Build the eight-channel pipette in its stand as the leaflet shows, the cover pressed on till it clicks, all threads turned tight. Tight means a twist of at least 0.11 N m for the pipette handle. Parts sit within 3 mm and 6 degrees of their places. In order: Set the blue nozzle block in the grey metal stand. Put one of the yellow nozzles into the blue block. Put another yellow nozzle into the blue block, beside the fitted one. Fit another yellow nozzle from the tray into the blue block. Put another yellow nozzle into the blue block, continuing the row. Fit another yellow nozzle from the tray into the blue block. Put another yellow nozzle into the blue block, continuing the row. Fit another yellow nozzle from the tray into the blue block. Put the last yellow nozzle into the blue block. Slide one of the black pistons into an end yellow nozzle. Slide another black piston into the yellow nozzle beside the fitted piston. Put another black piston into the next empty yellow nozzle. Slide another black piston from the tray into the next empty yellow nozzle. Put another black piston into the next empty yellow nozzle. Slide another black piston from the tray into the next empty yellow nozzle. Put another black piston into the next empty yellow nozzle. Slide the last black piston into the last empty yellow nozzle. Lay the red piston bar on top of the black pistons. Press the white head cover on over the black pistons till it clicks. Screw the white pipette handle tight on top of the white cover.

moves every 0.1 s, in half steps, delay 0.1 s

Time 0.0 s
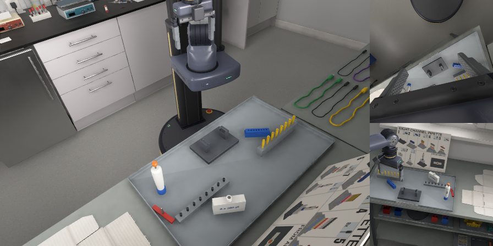C542 R502589444500600500591500541110e511524528

hold
B501496500
B505487500
B511474500
B516461500
B519452500
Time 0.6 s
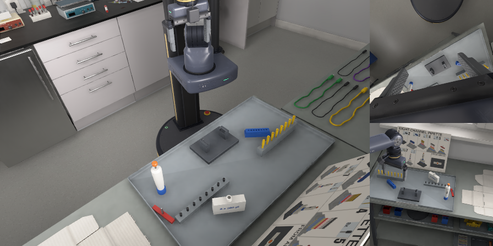C542 R497589439500600499591500541110e507524524

B521447500
B522445500
B521446500
B519450500
B517457500
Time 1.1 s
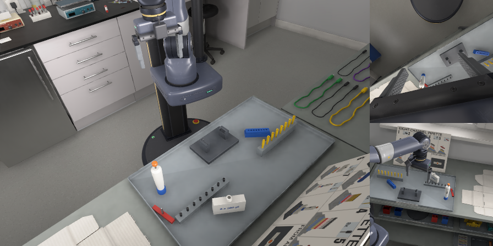C542 R475589416500600500591500541110e485524502

B513469500
B508480500
hold
R502498504
hold
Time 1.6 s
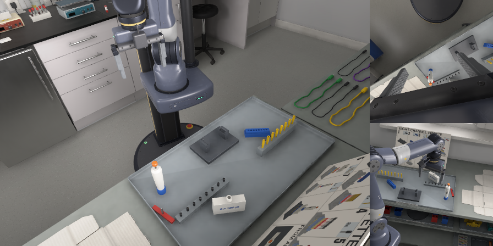C542 R465589406500600500591500541110e474524490

hold
hold
hold
R502500501500498500460
R513504502500488500460
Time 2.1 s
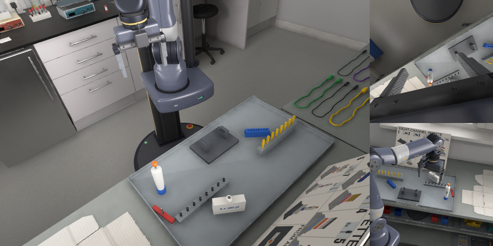C542 R466589407500600500591500541110e474524491

R528508502500478500460
R548514500500470500460
R567520501500466500460
R584528503500464500461
R596532503500466500500
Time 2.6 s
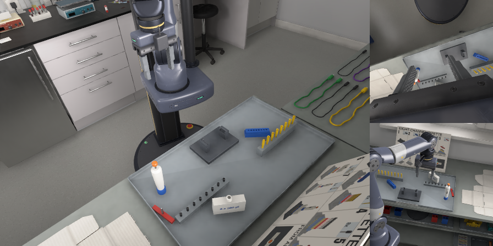C542 R478593407500600500578500562066e474524491

R599536503501468498500
R599538503501470498500
R599542503499472497500
R597542502499472497500
R597544502500472500500
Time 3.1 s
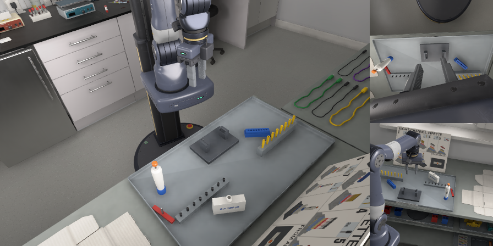C542 R505603408500600500557500582040e477524486

R596548503500474500500
R592550503501474498500
R590554502499474497500
R590560502499472497500
R587562502501470498500
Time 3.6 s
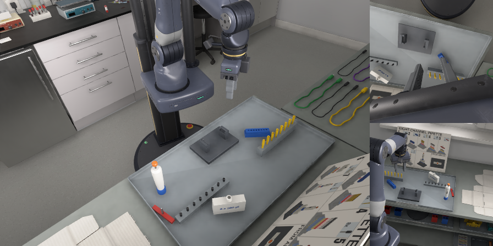C542 R532618408500600500534500594040e486527474

R579568500501470498500
R572574500498470499500
R557576501498472499500
R541574503501476498500
R523562501
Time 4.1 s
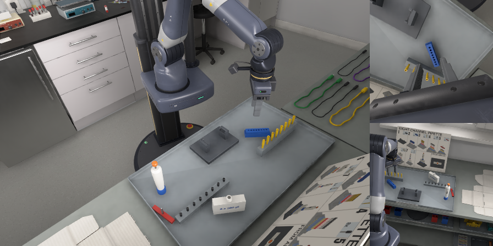C542 R551638409499600500506500600040e502534463

R512550501498496499500
R504532501
R500520500
R497510501
R497502501
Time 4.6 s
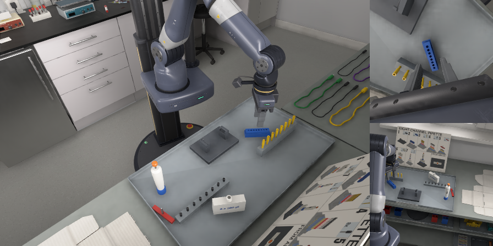C542 R554648409500600500503500600040e508538458

hold
hold
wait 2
R497496501
hold
hold
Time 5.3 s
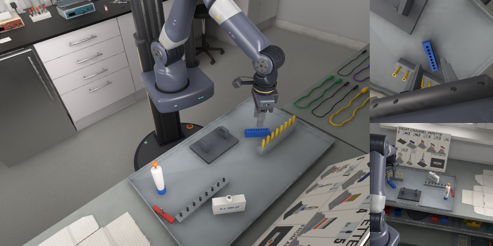C542 R554648409500600500503500600040e508538458

hold
R500516500
R501534498
R501548498
R500550500
R499546502
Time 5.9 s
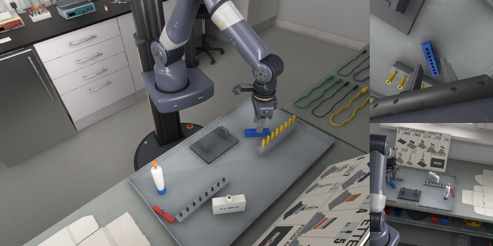C542 R555656408500600500503500600040e511541455

R499536502
R497524501
R497514501
R498506499
hold
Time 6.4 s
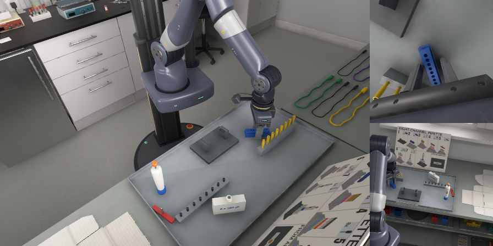C542 R555664408500600500503500600040e514545451

hold
R499498502501500498472
hold
hold
hold
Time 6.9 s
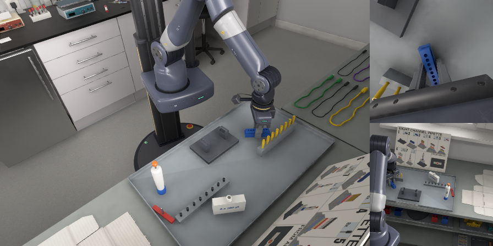C542 R555664408500600500503500600022e514545451

hold
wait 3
R497486501
R496472499500498500500
R488460497500490500500
R474454495500478500500
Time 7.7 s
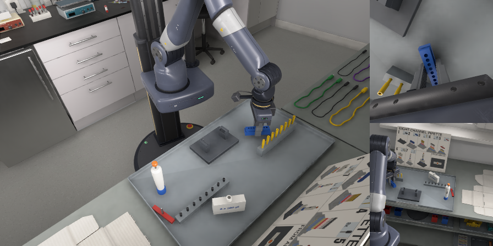C542 R554660408500600500501500600022e513543452

R455452492500470500500
R438456485500468500500
R426460482500466500500
R418464479500466500500
R415472480499466502500
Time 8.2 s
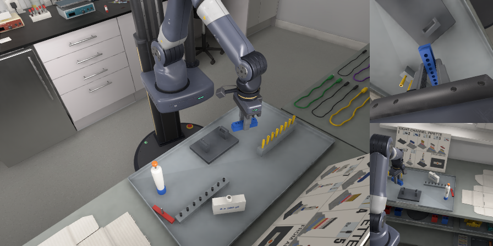C542 R539649404501600500472500596022e502536456

R415480480499466502500
R421490481500466500500
R429498484500466500500
R448508487499470502500
R465516491499478502500
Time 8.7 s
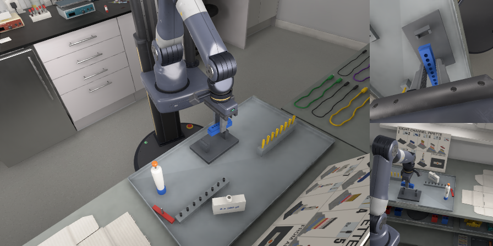C542 R518646399501600500443500582022e491533458

R481518497500488500500
R493514500
R500506500
hold
hold
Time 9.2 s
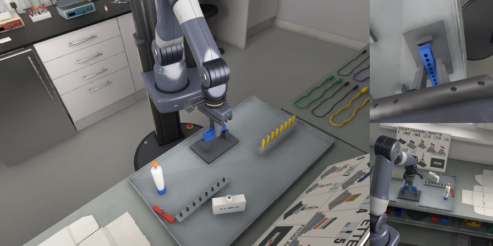C542 R515649398500600500437500578022e490534456

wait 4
R499500502
hold
hold
hold
R500506500
R500512500
R500512500
R497508501
R497508501
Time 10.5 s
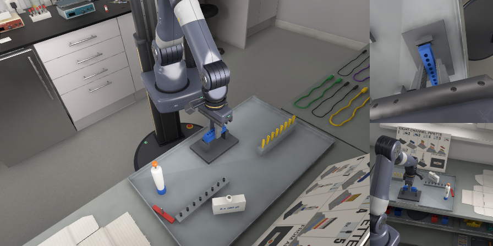C542 R515651398500600500437500578022e491534454

R499508502
R500508500
R499508502
R499508502
R499506502
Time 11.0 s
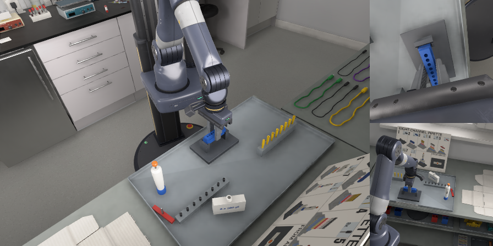C542 R515654398500600500437500578022e491535453

R500504500
hold
R500504500500500500500
hold
R499504502500500500512
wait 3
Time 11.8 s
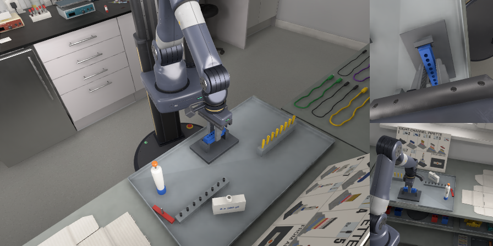C542 R515654398500600500437500578022e492535453

hold
hold
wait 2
R500484500
R503470499500500500486
R512458496
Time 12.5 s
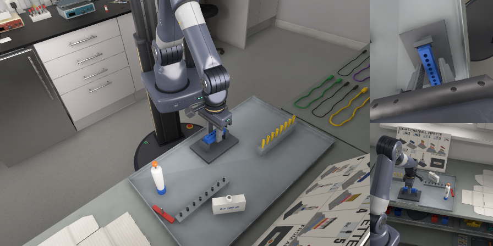C542 R515654398500600500437500578034e491535453

R528452490
R560458478
R590470466
R597486469
R596494467
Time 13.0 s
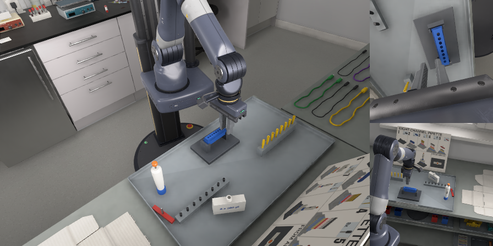C542 R527643394500600500437500578020e495535454

R586500471
R576504476
R560508482
R542512487
R522514493
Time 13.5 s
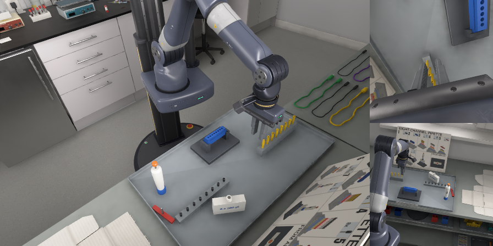C542 R550644387499600500437499578020e507544447

R508514498
R500506500
hold
hold
hold
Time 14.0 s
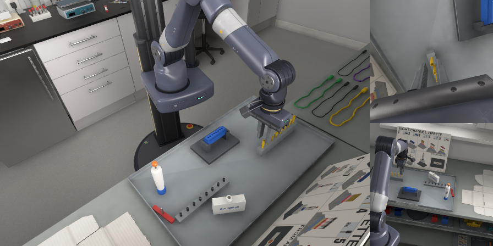C542 R553647386500600500437500578020e510546445

hold
hold
R497498501
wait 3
R497516501
R496530499
R496528502
R498516503
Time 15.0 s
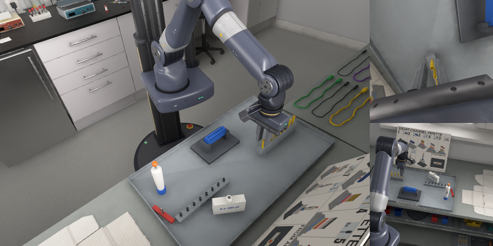C542 R553651385500600500437500578020e510547444

R499506502
hold
hold
R497498501500500500488
hold
hold
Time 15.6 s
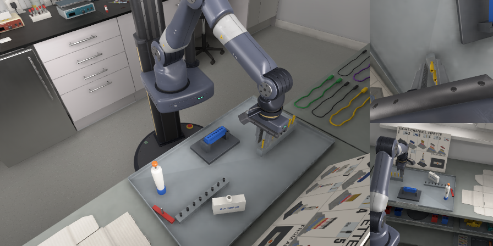C542 R553652385500600500437500578019e511548443

hold
hold
hold
R499488502500500500497
R499474502
R499456502
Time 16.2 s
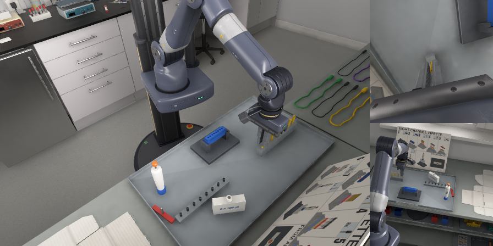C542 R553651386500600500437499578008e511548443

R494442501
R476434511
R455432518
R436442527
R422454535
